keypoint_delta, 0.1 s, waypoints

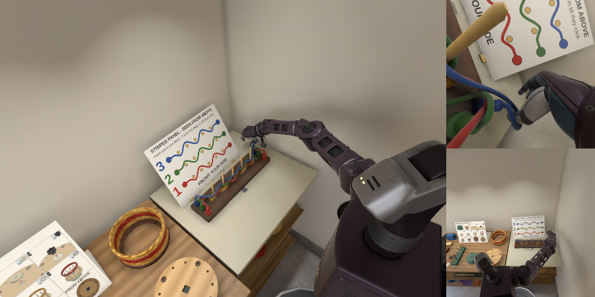R 64 838 944, 3 92 38, -94 -11 33, 26, tips 13 11 104, 13 63 106, 6 37 62, -8 34 55, -18 33 49. Base. Camera 908, -5 68 73, 100 8 0

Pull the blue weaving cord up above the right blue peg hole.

R502495501495500501504501498t499503500i500500500m500500500r500500499l499500500 B500500500
